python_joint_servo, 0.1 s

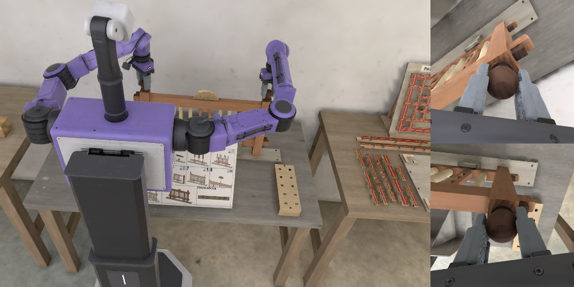R joints 97 73 94 76 -47 -124 -149, 511 -529 386, 0 0 -100, 27 -96 0, 35. L joints 84 15 109 82 31 136 149, 517 12 386, 0 0 -100, 71 70 0, 35. Torso joints 827. Base. Camera -744 -264 1276, 72 -3 -69, 2 -100 7
right.servo_j([1.684, 1.281, 1.635, 1.328, -0.821, -2.172, -2.608])
right.gripper.move(0.035)
left.servo_j([1.471, 0.256, 1.905, 1.435, 0.542, 2.366, 2.607])
left.gripper.move(0.035)
torso.move(0.827)
base.move(0.000, 0.000, 0.000)

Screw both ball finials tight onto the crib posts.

right.servo_j([1.755, 1.281, 1.542, 1.326, -0.813, -2.143, -2.012])
right.gripper.move(0.001)
left.servo_j([1.536, 0.272, 1.821, 1.431, 0.685, 2.267, 2.063])
left.gripper.move(0.026)
